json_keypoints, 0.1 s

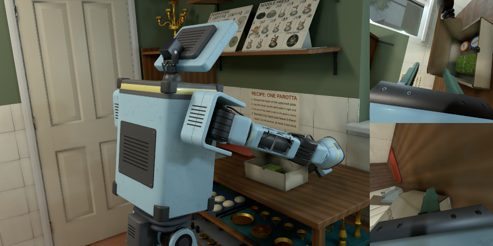R 645 -165 42, 25 73 -64, -2 -66 -75, 0. L 464 50 229, 84 -52 -19, -21 2 -98, 60. Base. Camera -730 -1048 650, 59 78 -21, 78 -62 -7
{"right": {"points": [614.9, -252.6, 119.0, 645.3, -158.9, 49.7, 644.8, -172.1, 34.6]}, "left": {"points": [364.0, 111.7, 251.4, 455.8, 50.4, 189.7, 472.7, 49.1, 267.8]}, "base": [0.0, 0.0, 0.000]}

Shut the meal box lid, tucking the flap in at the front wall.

{"right": {"points": [615.1, -252.6, 119.3, 645.5, -158.9, 50.0, 645.0, -172.0, 34.9]}, "left": {"points": [363.7, 115.1, 302.1, 443.5, 58.3, 221.5, 475.5, 55.4, 297.4]}, "base": [0.1, 0.1, 0.000]}
